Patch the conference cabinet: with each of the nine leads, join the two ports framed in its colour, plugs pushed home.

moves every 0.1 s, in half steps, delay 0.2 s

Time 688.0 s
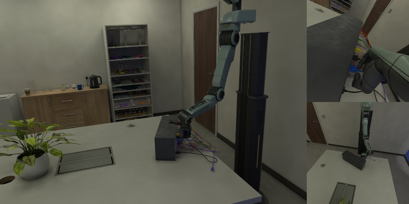C514 R541674640488599501533503594006t522537629i524572630m507552589r487549579e607594661

Rt499501501i499503501r500500501
Rt500501500
Rt500501500
hold
hold
hold
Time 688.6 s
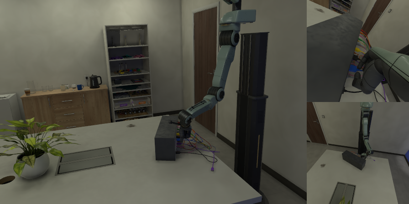C514 R541674640488599501533503594004t522539629i524573630m507552590r487548580e607594661

R499500502t500502500i500499500
Rt500505500i501496500
hold
Rt500499500i500495500
Rt501505497i501495497m500500499r500500499
R500500500t503517491i503485491m500500497r500500497
Rt504527484i505477484m501500496r500500496
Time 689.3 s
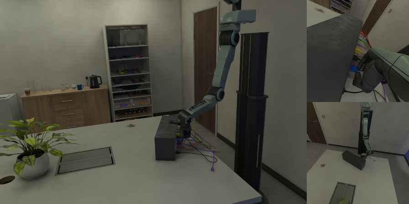C514 R541674640488599501533503594000t522541629i524570631m508552589r487548580e607594661

Rt505526484i504477484m501500496
Ri504478485m500500496r500500496
R495498497t505521487i504479486m500500496
R493496496t505522487i504478486m500500496r500500497
R489496497500502500500t506524485i505476484m500500496r500501497
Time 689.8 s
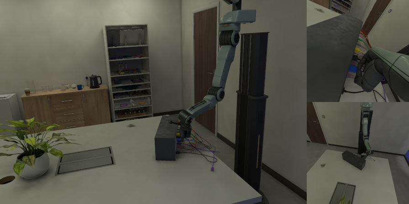C514 R542674640488599501533503594000t521549626i525566629m508552583r487549574e607594661

R485496498t506523485m500500496r500501497
R482496497t506521486i505477485m500500497r500501497
R479498498t505519488i504479487m500501498
R477498499t505517490i504481489r500501498
R476496497t505514492i504483491m500501501r500501500
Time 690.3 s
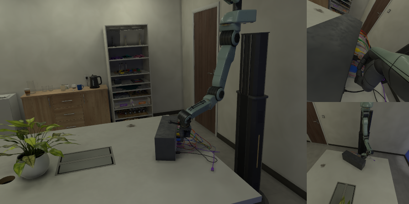C514 R541673640488599502534502594000t520550627i525566630m508552578r487550570e605594660

R474496497498502501500t505512493i503485492
R474496497t505509495i503487493m500500503r500500502
R474496497t505507497i502490495m500500503r500499503
Rt504504498i500492496m500499503r500499503
hold
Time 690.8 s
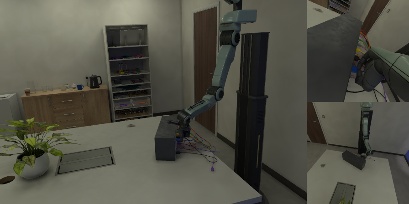C514 R540673640488599502535502594000t519550627i528567631m508553580r487550571e604593660

Rt505505497i501490495m500500502r500500502
hold
hold
R480498496t506507496i502489494
R479498494
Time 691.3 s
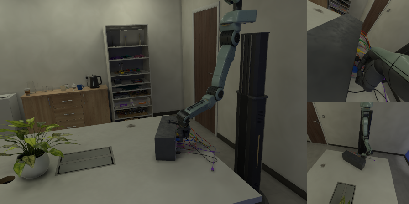C514 R539673640488599502535502594000t517550627i524567631m508553583r487550574e604593660

R479498492t506508496i502488494
R479498492
Rt506509495i503487493r500500499
R477498494
Rt506510495i503485492m500500499
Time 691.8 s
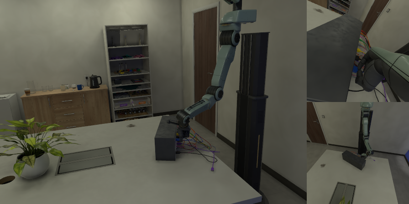C514 R539673639488599502535502593000t518550627i525568631m508553583r487550574e603593659

Rt505511494
Ri502484491
Rr500500499
R482498495t506512493m500500499
R491500498i503483490
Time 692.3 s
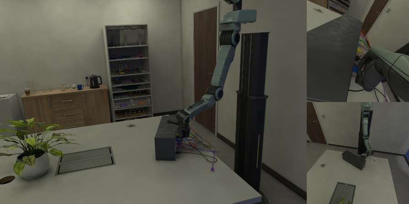C514 R539673639488599502536502593000t518550627i524568631m508553582r487550573e603592659

R502500499
R504502499t505507495i502488493m500500502r500500501
Rt503498499i499497497m500500506r500499505
Rt503491501i499506499m500500507r500499507
Rt504490502i499507500m500500506r500499506
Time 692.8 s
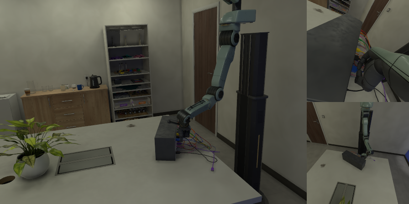C514 R540673639488599502535503594000t519549627i525566631m508553584r487549574e605593660

Rt503490503i499507501
Rt502493502
Rt501498500i500501500
R501496502t499501500i500499500
R504484501t499503500
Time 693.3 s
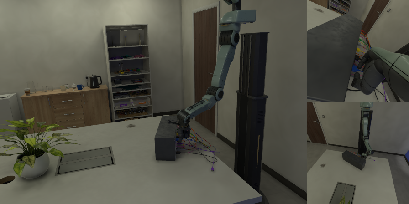C514 R540673639488599501535503594007t523537629i524574631m508553590r487548580e604593660

R507474504t499502500
R509478524490498503500
R512490549480496504500
R514500561476496505500
R511508559478496504500
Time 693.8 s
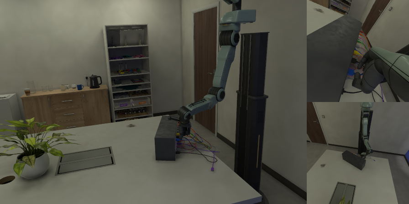C514 R542668645486599491533513594005t522539629i524573631m508553589r487548580e612597667

R504520536487498504500
R500526513
R498524501
R498516499
R500508500
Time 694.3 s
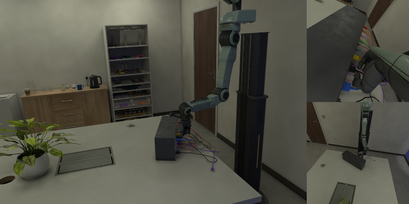C514 R543673652484597483531521593005t522539629i524573631m508553589r487548580e619599675

hold
hold
hold
hold
Rt500501500i500498500
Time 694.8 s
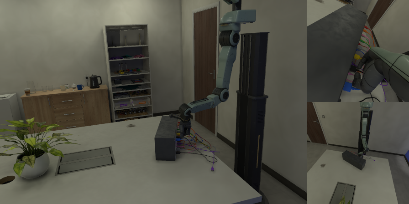C514 R543674652484597484531521593004t522539629i524573631m508553589r487548580e619599675

Rt500504500i500495500
hold
Rt500505499i501495500
Rt501504499i501495500
Rt501504500i501495500
Rt500503500i500500499
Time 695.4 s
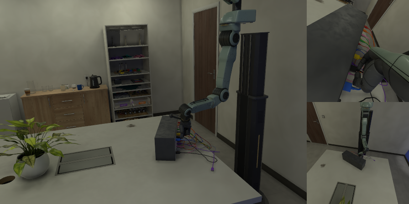C514 R543674652484597483531521593000t522543629i525568631m508553589r487548580e619599675

Rt502510495i502490494m500500498r500500498
Rt503521487i504479486m500499496r500500496
Rt504524484i505476483
Rt504520487i504479486m500500496r500500496
R496498499t503516491i503483490m500500496r500500497
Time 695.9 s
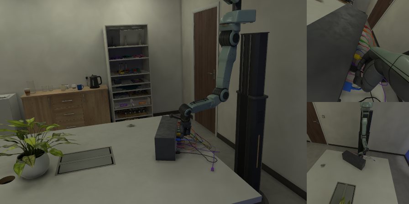C514 R543674652484597483531521593000t522547628i526564630m508552587r487548577e619599675

R493496498t502512494i502487493m500500496r500500497
R488496495t503513493i503486492m500500496r500501497
R486496494t504516491i503483490m500500496r500501497
R482496495499502498500t504519489i503480487m500500496r500501497
R480496496t505522487i505478485r500501497
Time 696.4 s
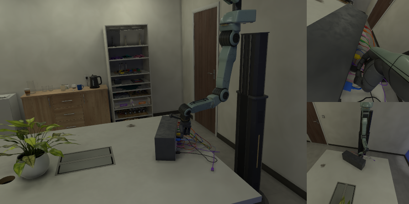C514 R542674651484597483532521593000t521547628i525565631m508552580r487549571e618599674

R480496496t506524485i506476482m500501498
R478496496t507526483i506473479r500501498
Rm500502498r499502499
Rm500501499
R482490503t508521487i507473478
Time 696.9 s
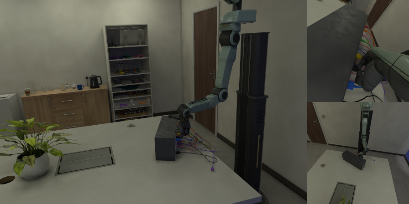C514 R541674650486598483533521592000t519551625i525565631m508553577r487551568e616599673

hold
R484490503t508522486
R492496500
R502500499
R502498499t506514490i504483486m500500502r501499502
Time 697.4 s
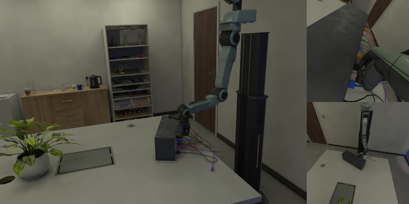C514 R541674650485598483533521592000t518552625i525564632m508554576r486552568e616599673

Rt505498498i501501496m500499505r501497508
R499496498t503487502i498514501m500497510r500499508
Rt503486503i498514502m499499511r500497508
Rt503488503i498511501r500499505
R499500502500500500500t502492502
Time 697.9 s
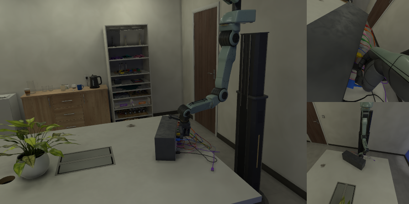C514 R541675650485597483533521592000t520546627i525568630m508552583r486550575e617599673

Rt503495501m500500502
Rt503495501r500500501
R502500501
R507500504t503496502i499501501
R507496504t503497502
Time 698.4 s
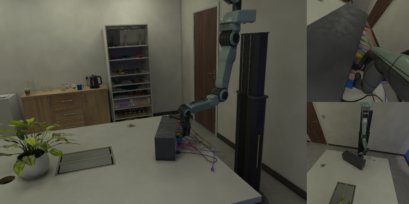C514 R542674650485597483532521592006t521538628i524574630m508552590r487549580e618599674

R507490504t502499501
R507480504t499502500
R506470500t498503499
R510462491500496500500t498503499
R517456480502490501500
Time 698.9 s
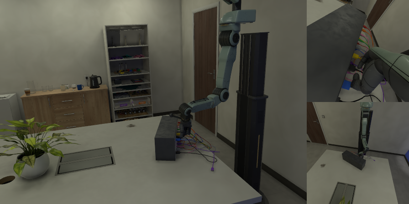C514 R544671651485597483532521592009t524535630i524575631m508552590r487548580e620600675

R526470469503482503500i500499500
R534490459505476503500t500498500i500502500
R536500454506470505500t500496500i500504500
R534502452504464505500
R533508457504464505500
